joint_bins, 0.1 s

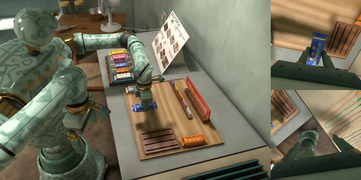R joints 140 57 -98 122 -102 125 -158, 371 -245 314, 0 0 -100, 0 -100 0, 110. L joints 98 26 -88 96 123 -111 128, 504 87 121, 2 -1 -100, 37 -93 1, 41. Torso joints 275. Base. Camera 610 -602 838, -16 73 -66, 98 18 -3

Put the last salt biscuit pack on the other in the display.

128 128 128 128 128 128 128 255 127 142 131 143 130 125 130 91 128 128 128 128
